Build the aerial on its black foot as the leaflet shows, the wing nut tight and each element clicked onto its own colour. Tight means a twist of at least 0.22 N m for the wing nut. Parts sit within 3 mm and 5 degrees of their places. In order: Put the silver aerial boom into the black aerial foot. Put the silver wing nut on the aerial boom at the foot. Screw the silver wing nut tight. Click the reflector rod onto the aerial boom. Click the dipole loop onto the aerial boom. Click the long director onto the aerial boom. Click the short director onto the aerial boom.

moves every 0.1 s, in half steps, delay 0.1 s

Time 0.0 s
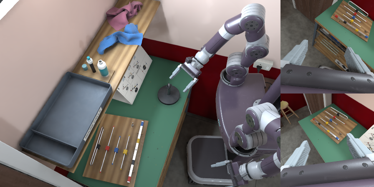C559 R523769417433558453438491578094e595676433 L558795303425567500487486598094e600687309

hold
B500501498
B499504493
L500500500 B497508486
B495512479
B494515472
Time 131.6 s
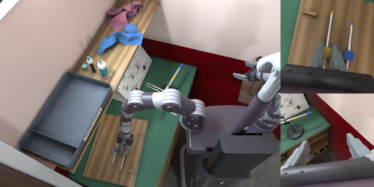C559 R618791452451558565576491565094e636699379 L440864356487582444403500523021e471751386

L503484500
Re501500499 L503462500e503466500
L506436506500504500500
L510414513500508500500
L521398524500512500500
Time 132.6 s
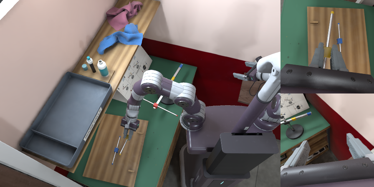C559 R618791452451558566576491564094e636699379 L449830368475582448409499542021e491719391

L568430587500542497500
L572440592500544497500
L576450596501546499500
L577458600501548499500
L579466602500548497500
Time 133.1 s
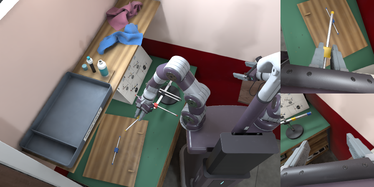C559 R618791452452558566576491564094e636699379 L468811393456582463435499576021e517703395

L580474603500550497500
L582480605501550496500
L580486606501550496500
L582492607501550496500
L584498610501552499500
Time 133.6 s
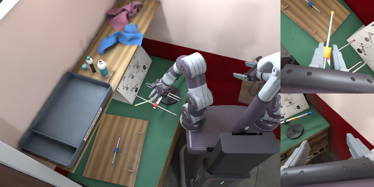C559 R618791452451558566576491564094e636699379 L489805420444582484474501597021e534699395

L586504609501552499500
L584510608500552497500
L584518608501550496500
L586526606503550497500
L583538603503550497500
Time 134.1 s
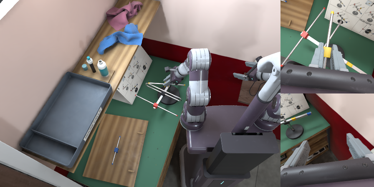C559 R618791452451558566576491564094e636699379 L508807445443582507514501599021e541701404

L579548596501548499500
L568556582501540499500
L554558562501532499500
L535556539501520499500e518540550
L519550520501512499500e513534540
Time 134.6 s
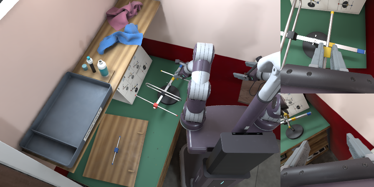C559 R618791452451558565576491564094e636699379 L528821469450582528550501587021e549711420

L508536509e507524527
hold
hold
L501498499
hold
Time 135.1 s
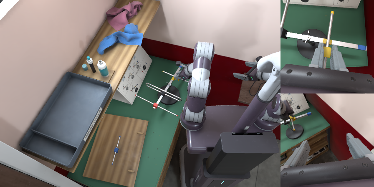C559 R618791452451558565576491565094e636699379 L529827471452582530553500585021e551716426

L493500504
L479502512
L469504519500502500500
L469504519
L476506515
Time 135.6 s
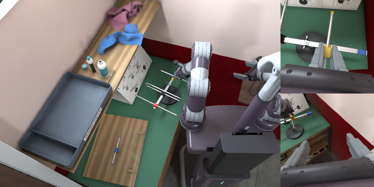C559 R618791452451558565576491565094e636699379 L526828473452582530554500584021e549717428

L486512508
L494510503
L497504500
hold
hold
